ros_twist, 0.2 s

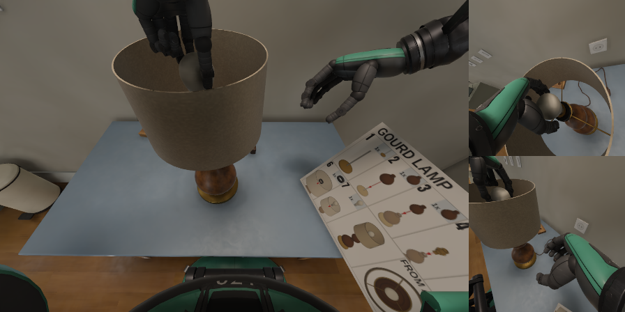R 419 -177 347, -34 47 -81, 82 57 -1, 47, tips 15 16 124, 21 78 125, 4 78 125, -13 78 122, -27 80 110. L 415 64 424, 0 -4 -100, -85 -53 2, 63, tips 15 -8 124, 24 -85 125, 7 -85 125, -10 -41 66, -22 -39 59. Base. Head 0 45. Camera 142 0 550, 60 0 -80, 0 -100 0

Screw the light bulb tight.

right_twist: {linear: {x: 0.000, y: 0.000, z: 0.000}, angular: {x: 0.00, y: 0.00, z: 0.00}}
right_gripper: {position: 0.047}
right_thumb: {thumb_x: 0.000, thumb_y: 0.000, thumb_z: 0.000}
right_index: {index_x: 0.000, index_y: 0.000, index_z: 0.000}
right_middle: {middle_x: 0.000, middle_y: 0.000, middle_z: 0.000}
right_ring: {ring_x: 0.000, ring_y: 0.000, ring_z: 0.000}
right_little: {little_x: 0.000, little_y: 0.000, little_z: 0.000}
left_twist: {linear: {x: -0.003, y: 0.001, z: 0.003}, angular: {x: 0.02, y: 0.02, z: 2.00}}
left_gripper: {position: 0.063}
left_thumb: {thumb_x: 0.000, thumb_y: 0.000, thumb_z: 0.000}
left_index: {index_x: 0.000, index_y: 0.000, index_z: 0.000}
left_middle: {middle_x: 0.000, middle_y: 0.000, middle_z: 0.000}
left_ring: {ring_x: 0.000, ring_y: 0.000, ring_z: 0.000}
left_little: {little_x: 0.000, little_y: 0.000, little_z: 0.000}
cmd_vel: {linear: {x: 0.000, y: 0.000}, angular: {z: 0.00}}
head: {pan: 0.00, tilt: 0.00}
